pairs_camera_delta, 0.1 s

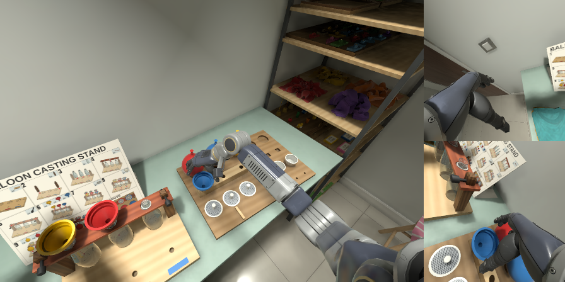R -35 136 732, 0 71 70, -95 -23 23, 96, tips 15 -12 123, 24 106 124, 6 106 126, -10 40 66, -22 39 60. L -693 246 180, 0 71 70, 87 34 -35, 96, tips 15 12 123, 21 -106 124, 4 -106 125, -13 -107 122, -28 -104 102. Base. Camera 1547, 0 -71 -70

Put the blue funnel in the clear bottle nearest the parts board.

R: position x=+0 y=+3 z=+3 thumb thumb_x=+0 thumb_y=+0 thumb_z=+0 index index_x=+0 index_y=+0 index_z=+0 middle middle_x=+0 middle_y=+0 middle_z=+0 ring ring_x=+0 ring_y=+0 ring_z=-1 little little_x=+0 little_y=+0 little_z=+0 | L: position x=+0 y=+0 z=+0 | base forward=+0 left=+0 turn_left=+0.0
